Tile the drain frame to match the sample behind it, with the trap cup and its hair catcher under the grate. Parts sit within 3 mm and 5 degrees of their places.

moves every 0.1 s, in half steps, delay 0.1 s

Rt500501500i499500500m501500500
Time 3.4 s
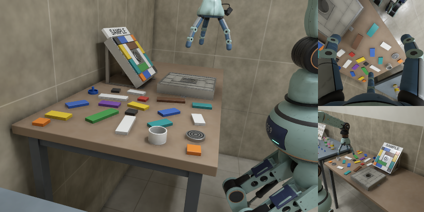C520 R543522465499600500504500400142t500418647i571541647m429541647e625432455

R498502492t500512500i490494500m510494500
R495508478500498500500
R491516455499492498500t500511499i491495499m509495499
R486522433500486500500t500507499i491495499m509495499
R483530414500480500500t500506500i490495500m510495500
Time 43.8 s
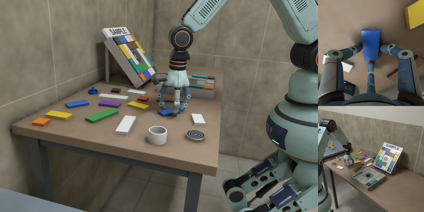C520 R517580446500600500495500600053t500466647i529517646m470517646e577454452

Rm510494500
Rt500510500i490494500m510494500
Rt500505498i496497498m502499499
Rt500511495i488492494m510494495
Rt500517491i480488489m517490490
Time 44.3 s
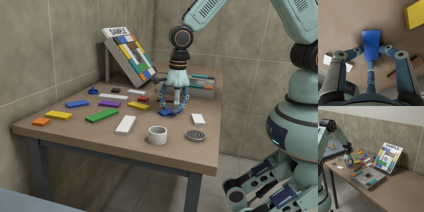C520 R517580446499600500495500600038t500473648i525515648m478513647e577454452

Rt500519491i478486488m519489489
R501500502t500518492i479486489m518490490
R501486502i480486490m518490491
R501468502500498500500t500515494i483487492m514492493
R507442510500492500500t500512495i486488493m511494495
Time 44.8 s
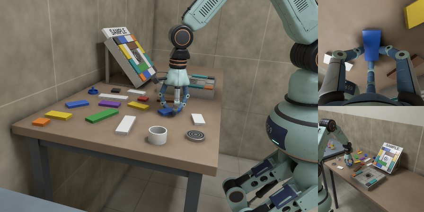C520 R517578446500600500495500600035t500475646i523515646m479512646e578453452

R517426525500486500500
R538428552500480500500t500513495i484488493m513493495
R556442579501476497500t500516494i482487491m515492493
R565464597501472497500t500517493i480486490m517491492
R570486601499468498500t500518492i479485489
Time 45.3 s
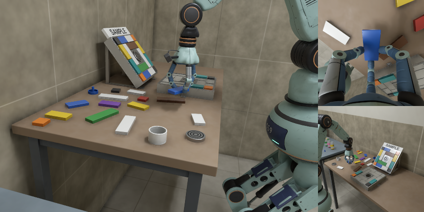C520 R527561460500600500478500598036t500474647i524515646m479512646e592443456

R571498605500466500500t500518493
R572500607502466499500
R572500607502466499500
R571500605502466499500
R571502605502468499500
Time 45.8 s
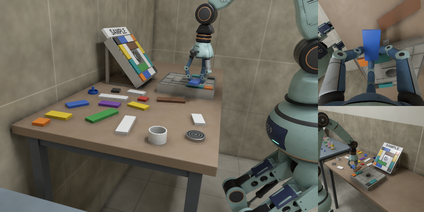C520 R548560492499600499446500584035t500475647i524515646m480512646e604437464

R571504603501472497500
R562508592501478497500
R552512577502482499500i480484489
R535518552
R520520530502496499500
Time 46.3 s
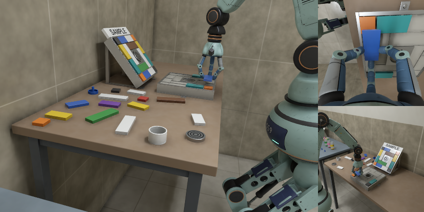C520 R562562513499600499431500573035t500475647i524515646m480512646e606437469

R508514512
R502504504
R500500500502500499500
hold
hold
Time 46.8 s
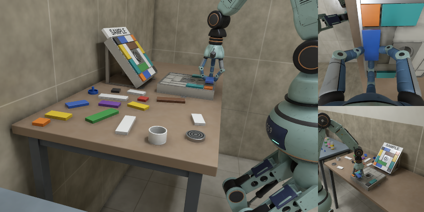C520 R564564515500600500430500572035t500475647i524515646m480512646e604438472

hold
hold
R502506499505500497500
R503514496510500497500i480483489
R501518497
R500518500
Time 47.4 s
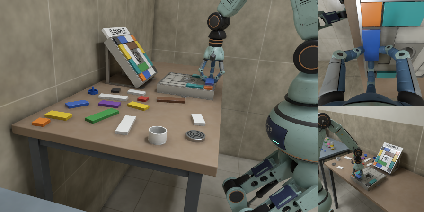C520 R564566515501600504430498572035t500475647i524514646m480512646e604439471

R500512500
hold
hold
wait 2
R500500500t500509497i489491496m508495497
Rt500501500i499500500m501500500
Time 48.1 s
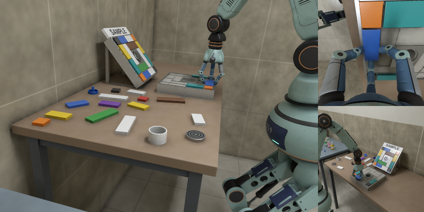C520 R564568515501600504431498572035t500474647i524514646m480512645e602439472

Rt500498500i502501500m498501500
Rt500496500i503502500m497502500
hold
Rm498501500
Rt500498499i499499499m497501500
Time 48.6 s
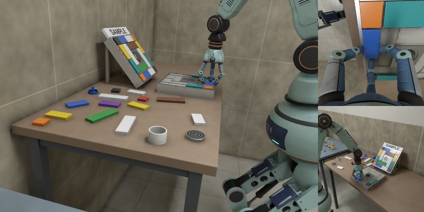C520 R564568515501600504430498572043t500470647i527516647m477514646e602439472

hold
R500492500498500501500i499499500m497501501
R500478500492500502500
R495468482492498502500
R484468452496496500500t500501500
R472474422498494501500
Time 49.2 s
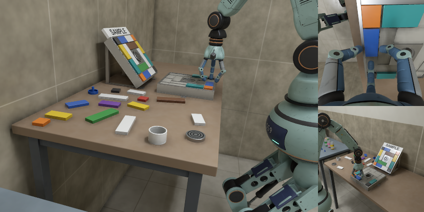C520 R563563512500600500430500571046t500468646i527515647m474515647e606437468

R465484401500492500500
R463494391500490500500
R462498385498486501500
R462500385498486501500
R462500385497486499500
